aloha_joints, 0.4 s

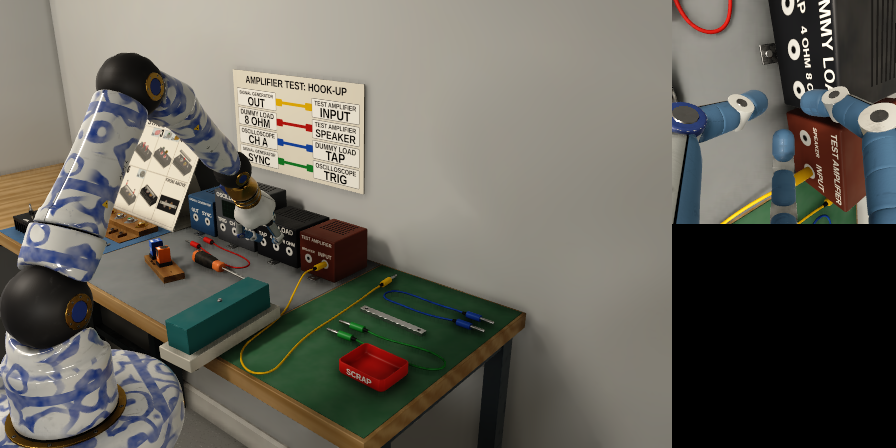R joints -37 35 -2 99 32 9 24, 573 382 105, 48 41 -78, 86 -39 32, 29, tips 0 -22 146, 19 11 146, -20 11 147. Torso joints 532. Base. Camera -19 -836 631, 50 79 -35, 84 -54 -1
[-0.646, 0.607, -0.041, 1.724, 0.563, 0.154, 0.413, 0.20, 0.000, -0.022, 0.146, 0.019, 0.011, 0.146, -0.020, 0.011, 0.147, 0.532, 0.000, 0.000, 0.000]

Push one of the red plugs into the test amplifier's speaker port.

[-0.409, 0.786, 0.395, 1.527, 0.457, 0.234, 0.064, 0.21, 0.000, -0.022, 0.146, 0.020, 0.011, 0.146, -0.020, 0.011, 0.147, 0.532, 0.000, 0.000, 0.000]
